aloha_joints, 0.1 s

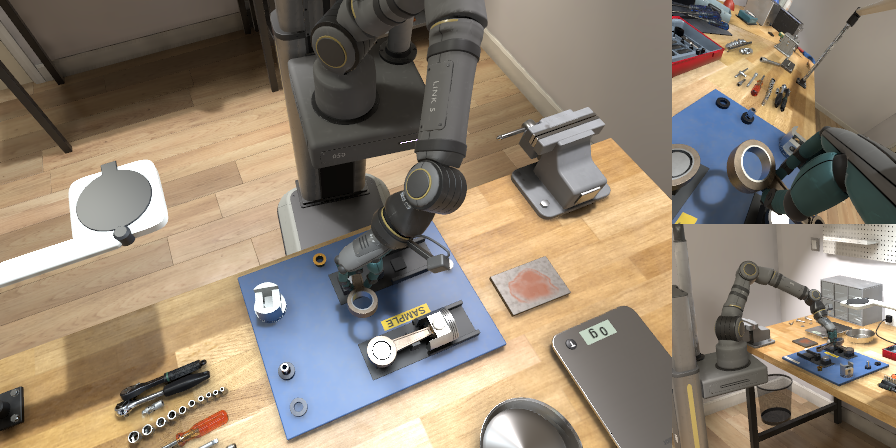R joints -48 39 -57 102 -8 48 101, 501 -88 112, 15 -1 -99, -7 -100 0, 7, tips 14 26 104, 13 52 106, 5 38 52. Torso joints 517. Base. Camera 764 -169 766, -50 10 -86, 23 97 -3
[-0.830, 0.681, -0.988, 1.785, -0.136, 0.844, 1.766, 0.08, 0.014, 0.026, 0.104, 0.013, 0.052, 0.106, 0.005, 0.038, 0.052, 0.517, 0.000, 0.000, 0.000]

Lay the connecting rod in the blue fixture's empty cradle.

[-0.810, 0.740, -1.000, 1.677, -0.068, 1.039, 1.888, 0.00, 0.015, 0.041, 0.099, 0.016, 0.036, 0.099, 0.005, 0.038, 0.052, 0.517, 0.000, 0.000, 0.000]
